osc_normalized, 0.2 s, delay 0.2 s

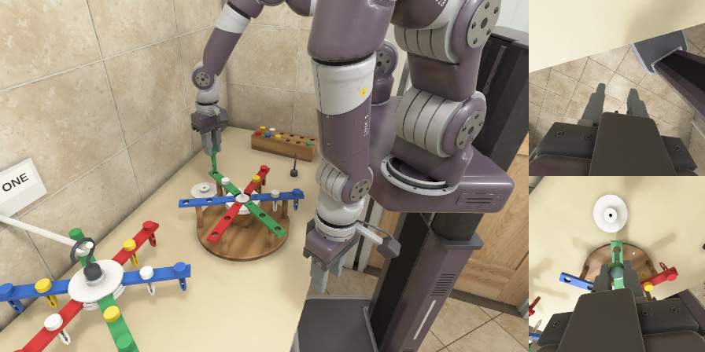R 499 -172 998, -1 0 -100, -70 -71 0, 23. L 221 282 986, -1 -1 -100, -71 -70 1, 38. Base. Camera 337 657 1465, 0 -83 -56, -100 -1 1

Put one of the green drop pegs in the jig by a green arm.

[-0.002, -0.007, -0.070, 0.000, 0.000, 0.000, 1.00, 0.000, 0.000, 0.000, 0.000, 0.000, 0.000, 0.20, 0.000, 0.000, 0.000]
